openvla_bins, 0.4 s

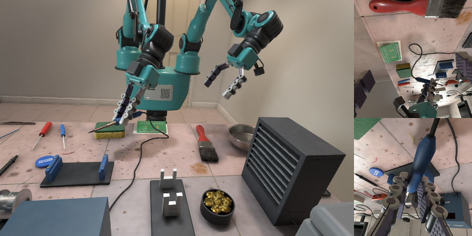R -155 -2 532, -41 91 -11, 81 31 -49, 15. L 122 -88 621, -62 77 15, 31 43 -85, 116. Camera 1109, 9 -90 -42

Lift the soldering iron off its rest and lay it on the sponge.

87 122 180 122 180 151 0 128 128 128 128 128 128 255
